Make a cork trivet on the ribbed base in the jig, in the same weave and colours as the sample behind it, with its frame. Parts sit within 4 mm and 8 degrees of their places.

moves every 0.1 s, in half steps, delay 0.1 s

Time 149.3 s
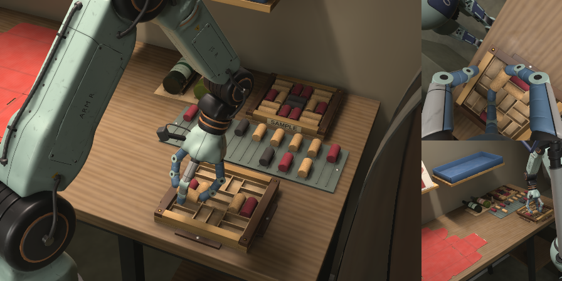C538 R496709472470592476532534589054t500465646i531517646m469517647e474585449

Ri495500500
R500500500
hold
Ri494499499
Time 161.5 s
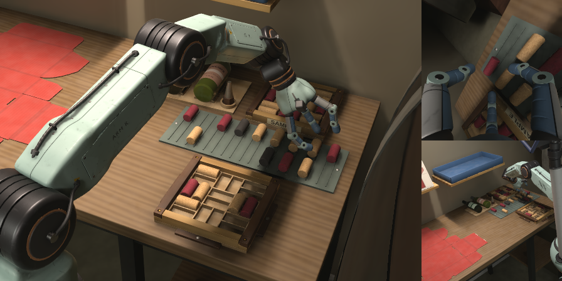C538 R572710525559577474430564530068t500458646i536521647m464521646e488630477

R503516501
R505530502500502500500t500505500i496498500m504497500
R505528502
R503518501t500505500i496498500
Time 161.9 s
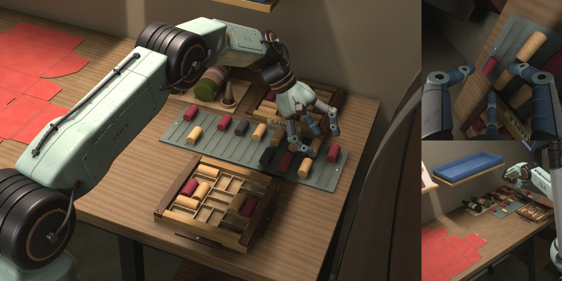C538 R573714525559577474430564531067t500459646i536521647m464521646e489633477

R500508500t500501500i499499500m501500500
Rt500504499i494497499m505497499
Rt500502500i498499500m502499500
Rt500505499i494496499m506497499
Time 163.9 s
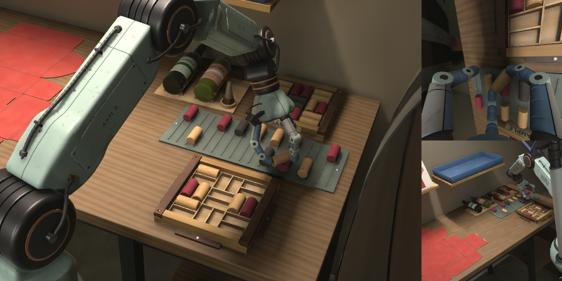C538 R548708502530587461462548579056t500465646i531519647m469519647e483609469

R460502465512536500500
R463502468511536499500i496498499m503499499
R466500473511536499500
R467500475511536499500
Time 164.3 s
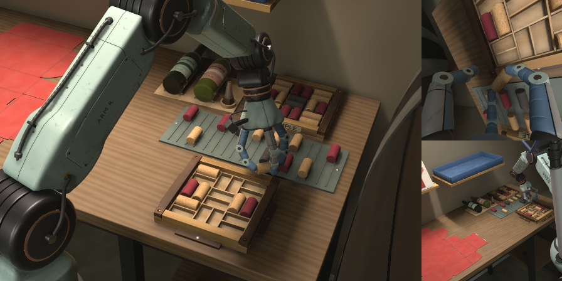C538 R539709494519591462487540591055t500465646i531518647m469518647e481601464

R471500477511538496500
R475500480511538496500
R478502485510536497500i496500499m504499499
R482502489509536495500
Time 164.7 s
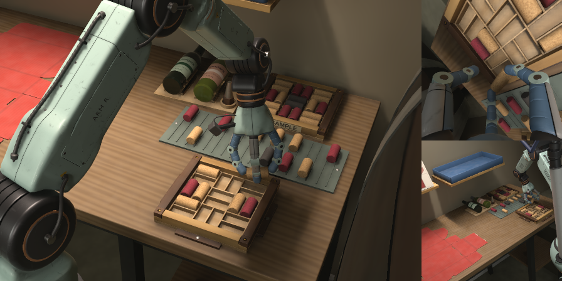C538 R532709489512593466514532594054t500465646i531517647m469517647e480596460

R487502493508536493500
R492500498508534493500
R496500497504520495500i495500500
Rm504500499
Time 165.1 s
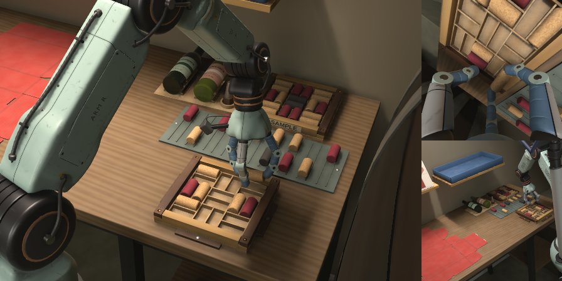C538 R529709487507595470541525588054t500465646i531517646m469517647e479594458

hold
Ri495500499
R501502502
R501514502m505500499
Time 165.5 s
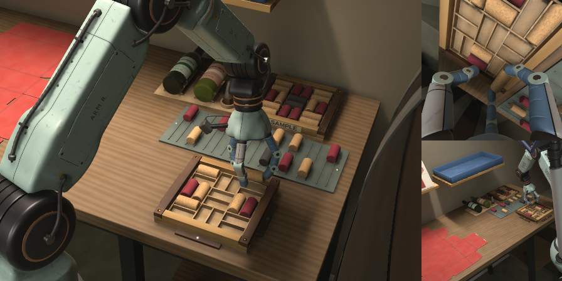C538 R529709487507595470543524587054t500465646i531518647m469517646e479594458

R502526503502502499500
R502528503
R500526500500500500500t500493500i501503499m500503500
R500516500i503504499m498504500
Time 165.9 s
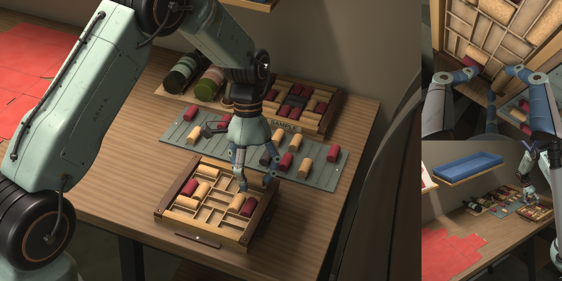C538 R529714488507595470544523587054t500465646i531518647m469518646e481596459

R500506500t500494500i503504499m497504500
Ri504502499m497503499
Ri503500500m497501500
Ri503499501m497499500
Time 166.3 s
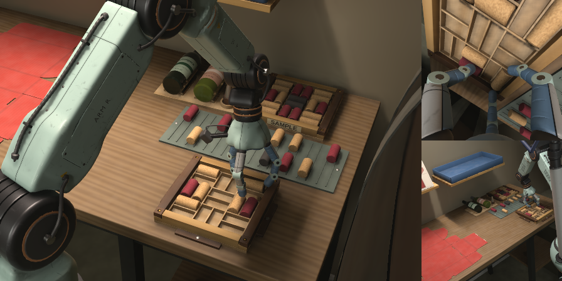C538 R529716488507595470544524587065t500459646i534522646m466522646e481597460

hold
R500498500500502500500
R498492501499512503500
R499484503500526504500
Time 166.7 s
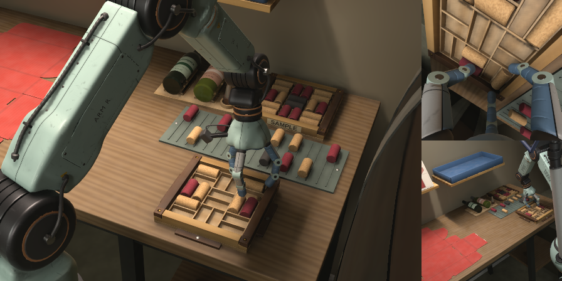C538 R529715488507595470545524586068t500458646i537521647m464521646e481597460

R495480507500534504500
R490480515500536504500
R482486529501538506500
R474492540501538506500
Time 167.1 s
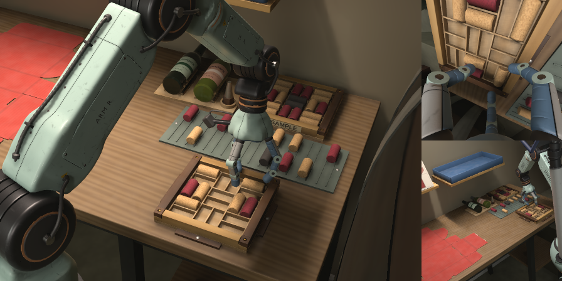C538 R527711490495595470565526572068t500458646i537521647m464521646e483598460

R469496547501536506500
R465498552503538505500
R465500552503538505500
R466500554503538505500
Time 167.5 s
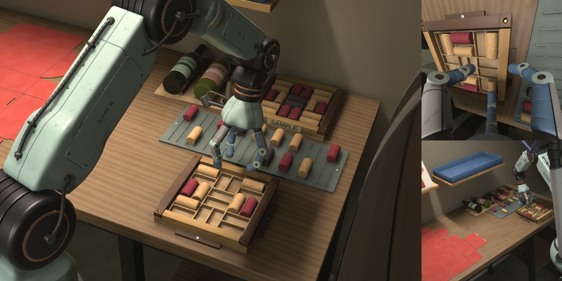C538 R519710501483595475582528550068t500458646i537521647m464521646e483601463

R466500554505538504500
R465500552505536504500
R463500553505536504500
R466500554505538504500
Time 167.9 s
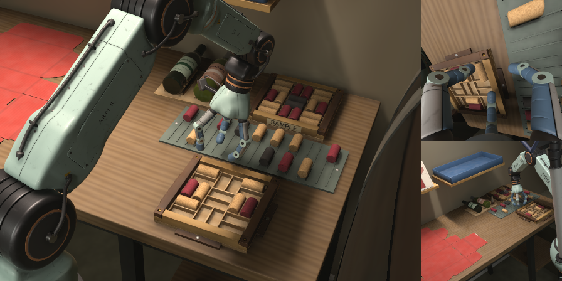C538 R511710513474595483592530526068t500458646i537521647m464521646e482604466

R467500555506538503500
R466500554506538503500
R467500551505538502500
R468502553505538502500
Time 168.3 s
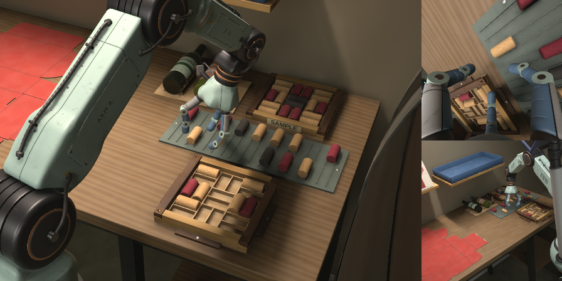C538 R503710525469595495595531499068t500458646i537521647m464521646e480606469

R470502549506538503500
R473504543506538503500
R481504531505536502500
R487504521505534502500
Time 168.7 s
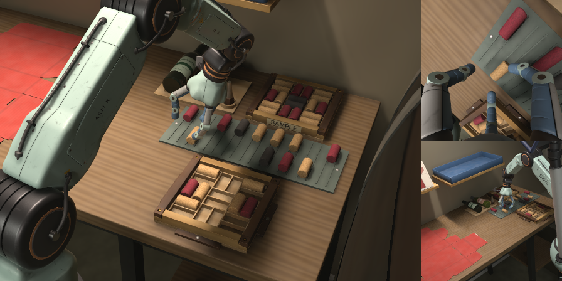C538 R496711536467594508590533473068t500458646i537521647m464521646e477605470

R494502510504522500500
hold
R500500500
hold
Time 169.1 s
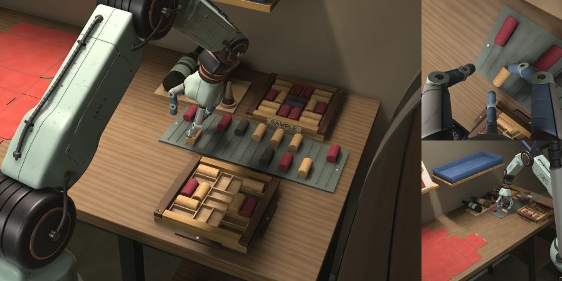C538 R495712538469594514586534462068t500458646i537521647m464521646e476604469

R500502500
R500514500
R499528498t500505500i495498500m504498500
R497528499
R500518500i495498500m504498500
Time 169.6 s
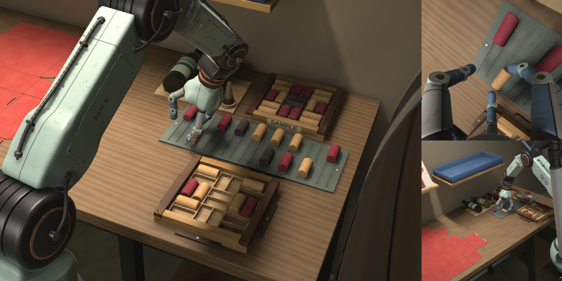C538 R495715538469594514586534462064t500461646i535520647m465520646e476605470

R500508500t500501500i499499500m501500500
Rt500504499i494496498m506497499
Rt500502500i498499500m502499500
Rt500504499i493496498m506497499
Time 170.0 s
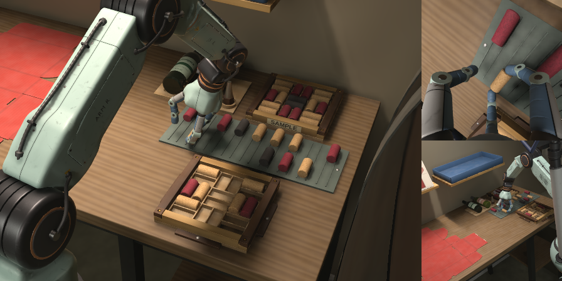C538 R495717538469594514586534462056t500465646i531517646m468518646e477606471

Rt500508498i488494496m512494496
R500498500500498500500t500511497i483491494m516491495
R499486498502486499500t500497502i500502501m501501501
R500474496503474498500t500493502i501505501
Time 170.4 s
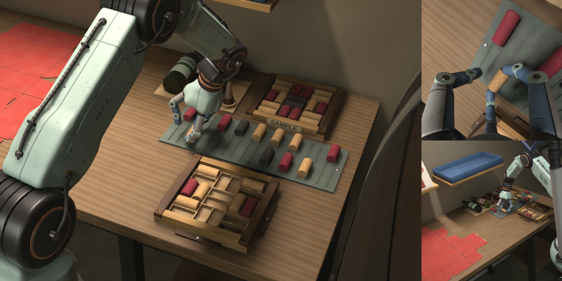C538 R495717538469594513587534464045t500473644i529512645m469513646e477606471

R499470489504468500500i501506501m501505501
R497472479503464501500i500504500m502503500
R496478461503462498500
R495486443504462500500i498502500
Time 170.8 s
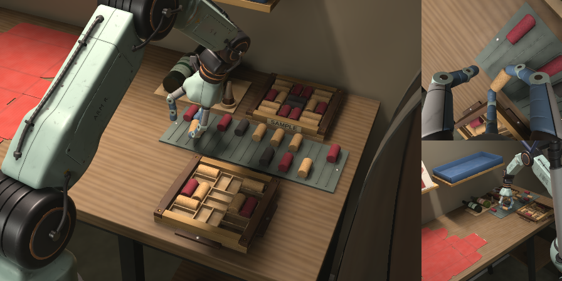C538 R494710534467594508593534488056t500465646i532519647m469519647e476604469

R495492430503462501500i498501500
R494496425503462501500i498500500
R493498423504462500500i497499500
R494500425504462500500i497498500m502499499
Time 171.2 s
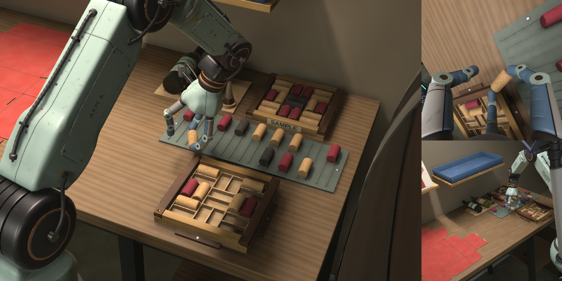C538 R493709518465594502593534517057t500465646i532520647m469519647e475597464

R496500424503462501500
R496500424502462503500i497497500
R496500424502462503500
R496502424504462503500m503499499
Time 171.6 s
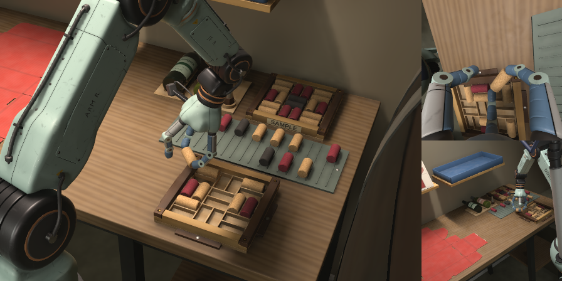C538 R493709501465593495583534544056t500465646i531518647m469518647e475591457

R496500424504464503500i497499499
R496500424501464502500i496499499
R496500424501462502500m503499500
R498500428502462503500
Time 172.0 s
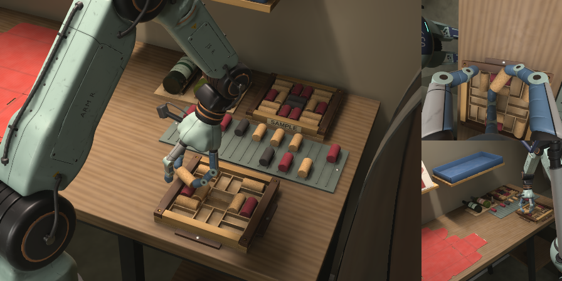C538 R492709484466593487567533566055t500465646i531517647m469518646e474586452

R499500434502462503500i496499499
R499500441502462503500
R500500454502462503500m504499499
R501500469499466503500
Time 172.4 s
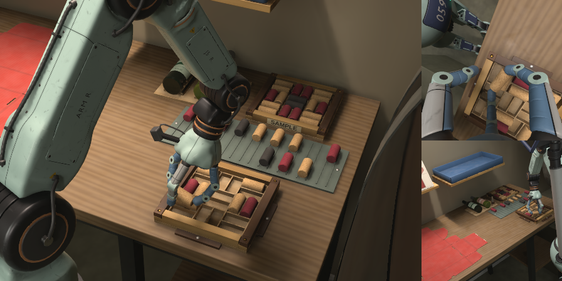C538 R492709469468593480544533584055t500465646i531517647m469518647e473583447

R501500486499478503500
R501500497i496500498
Rm505499499
hold
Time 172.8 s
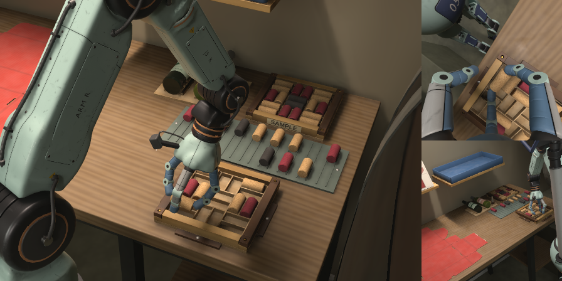C538 R493709466469592476532533589055t500465646i531517646m469518647e473582447

Ri496500499
R500502500
R500512500499500498500i496500500
R500524500
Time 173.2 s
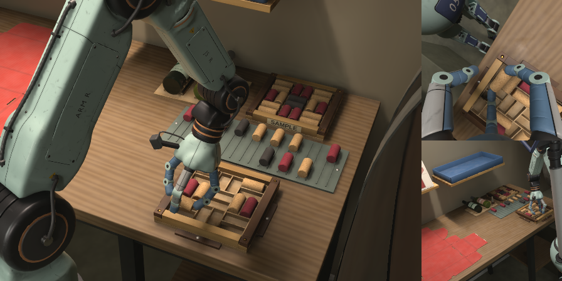C538 R493709466470592476532534589055t500465646i531517646m469517647e473582447

R500528500
R500526500t500493500i501504500m499503499
R500516500i503504500m498503500
R500508500i503504500m497504500
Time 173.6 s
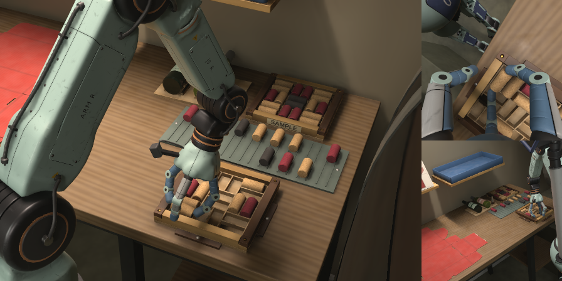C538 R493715466470592476532534588059t500462646i532519647m469519646e475585449

Ri503502500m496503500
Ri503500500m496501500
hold
Ri503500500
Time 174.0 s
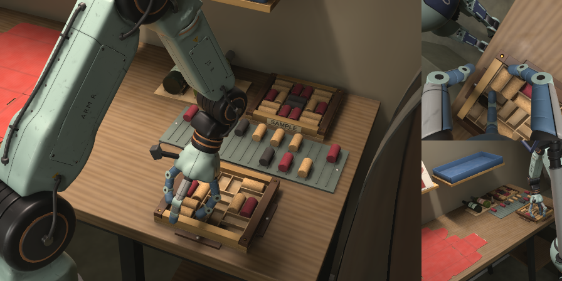C538 R493716466470592476532534588066t500458646i534521646m465521646e476586450

Ri503500500
hold
hold
R500492500497488499500
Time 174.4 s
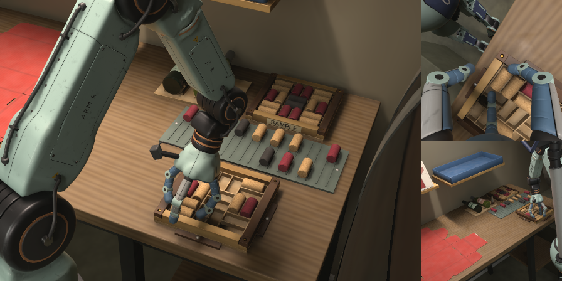C538 R493715466470592476532534588067t500458646i536521646m464521646e476586450

R502482503493474499500i503500500
R508478509492468498500i501500500
R516480516492466498500i499500500
R529486532492466498500
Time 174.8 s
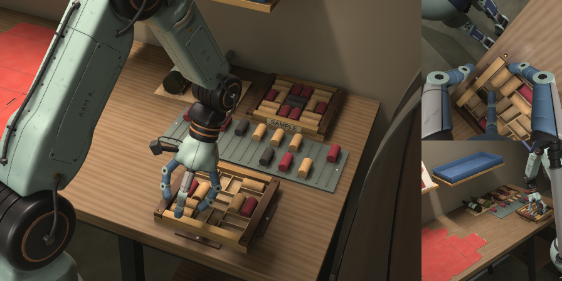C538 R494712467477591467515537591068t500458646i538521646m464521646e473585451

R543492547492464498500
R551496558491464496500
R554498564491464496500
R556500567493464495500
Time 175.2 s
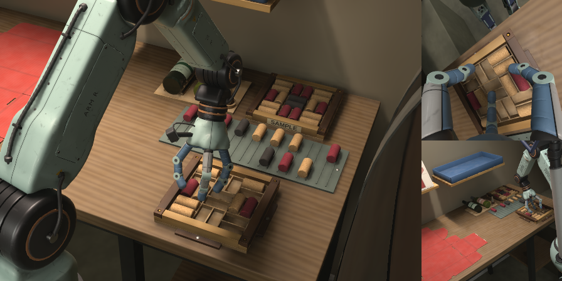C538 R504710478489589456491543590068t500458646i537521646m464521646e473590458

R555500565494466494500
R555500565494466494500
R555500565493464492500
R555502565495464491500
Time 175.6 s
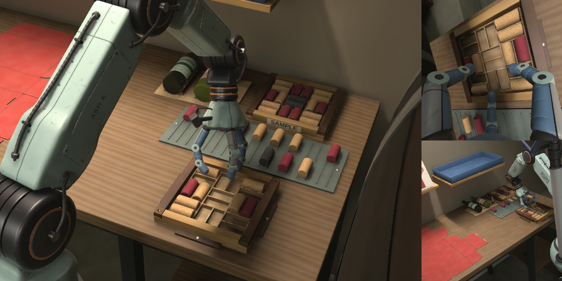C538 R517709493505587450469549582068t500458646i537521646m464521646e475600467

R555502565496464493500
R556500563496464493500
R555500565497464490500
R555500565497464490500
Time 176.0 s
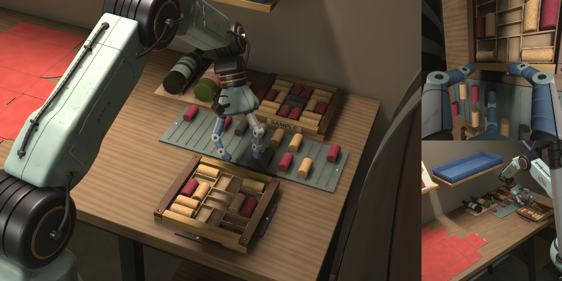C538 R529709508523584451451554569068t500458646i536521646m464521646e477611474

R554500564497464490500
R554502564500464491500
R552504565500464491500
R550504559500464491500
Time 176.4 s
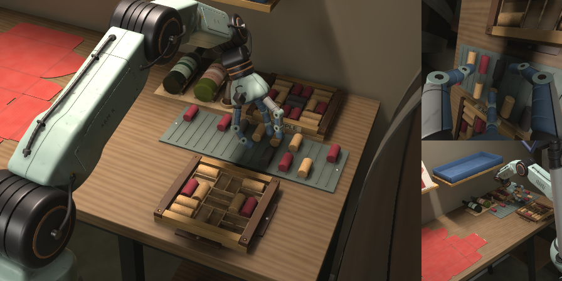C538 R542709523541581458438558553068t500458646i536521646m464521646e477621480

R543506552500464491500
R533506539501462490500
R522506527501464490500
R510502513502480495500
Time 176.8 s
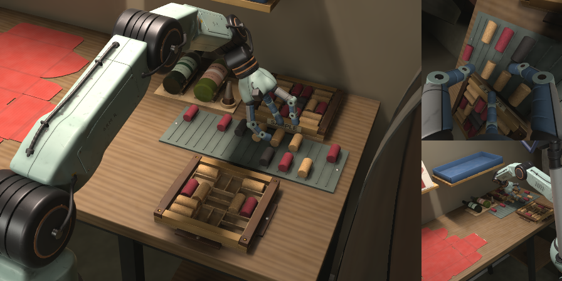C538 R550710533556578471430563534068t500458646i536521646m464521646e478628482

R503500505501494497500
hold
hold
R501516497
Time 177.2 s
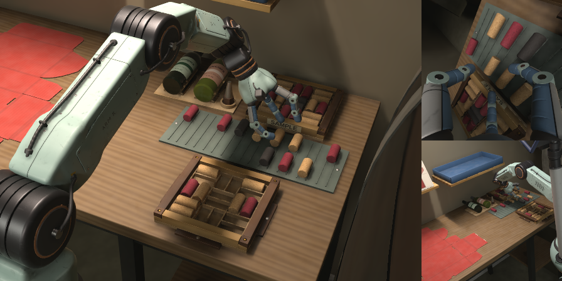C538 R551710535559577474430564530068t500458646i536521646m464521646e477626482

R503530498t500505500i496498500m504498500
R503528498
R502518499i496498500m504498500
Rt500501500i499499500m501499500
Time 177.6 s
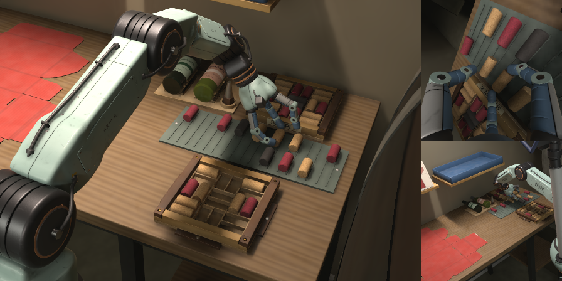C538 R552715534559577474430564530061t500462646i534519646m467520646e478629482

Rt500504499i495497499m505497499
Rt500502500i498499500m502498500
Rt500504499i494497499m506496499
Rt500508498i488494497m511494497
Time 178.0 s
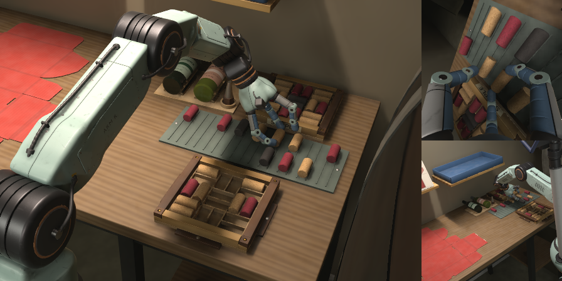C538 R552716534559577474430564530056t500465646i532518646m469517646e478629482

Rt500512497i483491495m516491495
Rt500497501i500501500m500502500
R500494500500508500500i500504501m500505501
R500480500500518500500
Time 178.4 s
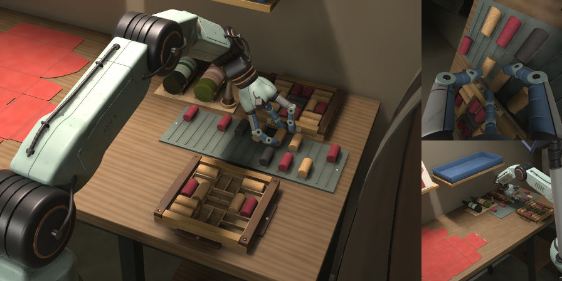C538 R552716534559577474430564531049t500470645i531515646m469514646e478629482

R498472497500526500500t500497501i499503501m501504501
R497468490500532500500i499502500
R492474482500534500500m502501500
R486482471500536500500i498500499
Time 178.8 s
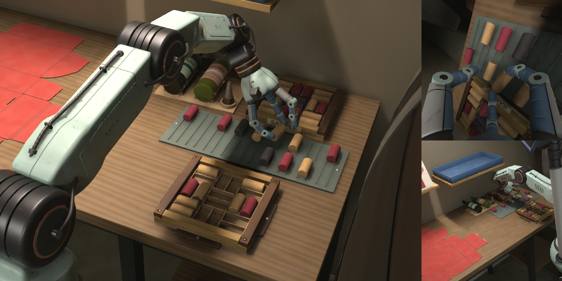C538 R551710533552577462438564545057t500465647i531519647m468520647e479634484

R482492460500536500500m502499499
R480496452500534500500m503498499
R479498450498534501500i498499500
R476500449498536501500m503498499
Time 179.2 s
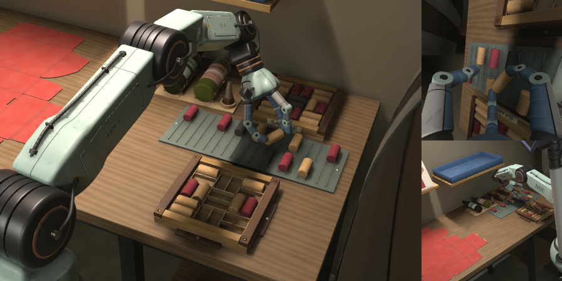C538 R547708523540577450452564560056t500465647i531519647m469519647e480634483

R477500451503534501500i497498499
R479498450504534500500i497498499
R477498447507534501500
R477500447513534499500i497499500m503499500
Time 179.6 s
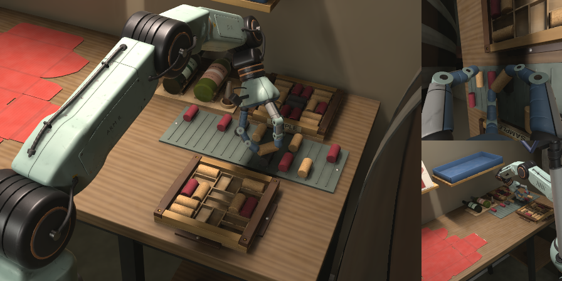C538 R541708511526578443470562572055t500465647i531518647m469518647e482628480

R478500448515534498500
R476500449514534497500i496499500
R476500449515534494500i496499499m503499499
R475500448515534494500
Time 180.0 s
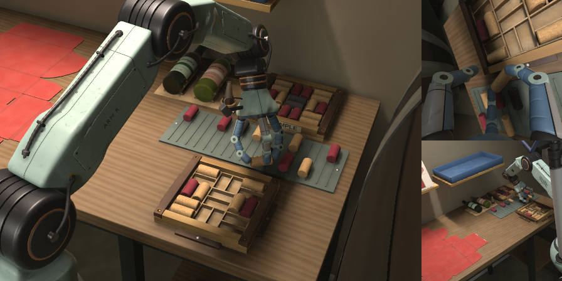C538 R536708500514584447492554584055t500465647i531517647m469518647e483615473

R475500448513532495500m504499499
R474500450512532493500
R475500452513534490500
R477500455513534490500
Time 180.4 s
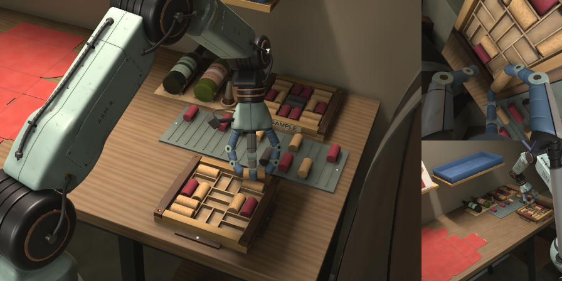C538 R530709488507588454516545588055t500465647i531517647m469517647e482603465

R480500465511534491500
R486500476510532490500i496500499m505499499
R490502487507524492500
R494500494503512496500
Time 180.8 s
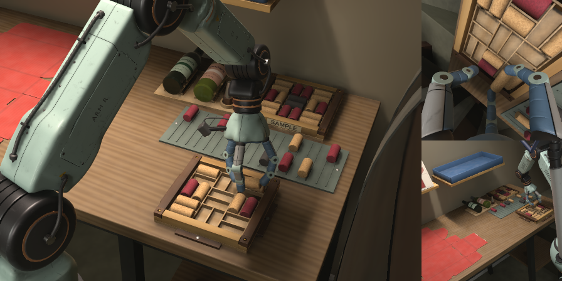C538 R526709481503592461541535584055t500465647i531517647m469517647e480595459

hold
hold
hold
R504514503
R506528503499498498500i495500499m505500499
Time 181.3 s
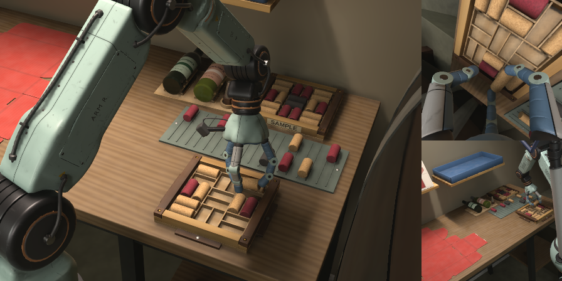C538 R526709481503592461544534583055t500465647i531517647m469517647e480594458

R504530503
R500524500t500494500i501503500m500503500
R499516498t500493500i503504500m498504500
R500508500i503504500m497504500
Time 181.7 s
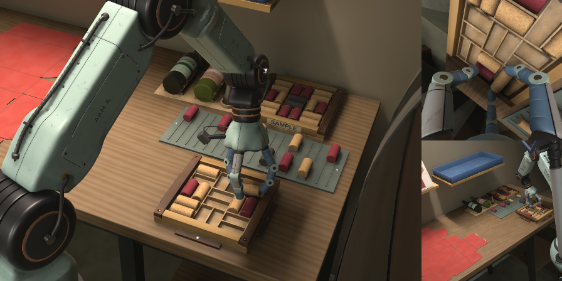C538 R527715482504592461544534583056t500464647i531518647m469518647e481598460

Ri503503500m497503500
Ri503501500m496501500
Ri503499500
Ri502499500m496500500
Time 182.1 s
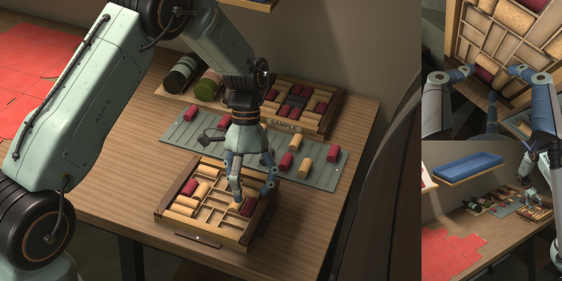C538 R527716482504592461544534583065t500458647i534522647m467521646e482598461

R500498500500502500500m496500500
R500492500501512502500m496500500
R501484502502524503500m496501500
R505480504502532503500m499500500
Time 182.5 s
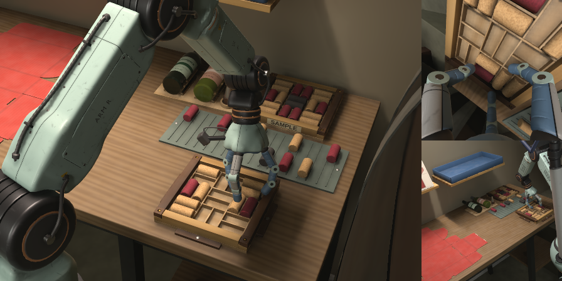C538 R526715482502592461547534582068t500458647i536521647m463521646e482598460

R507480508502536503500m501500500
R517486513503538505500
R527492519505538504500
R534496524504538503500
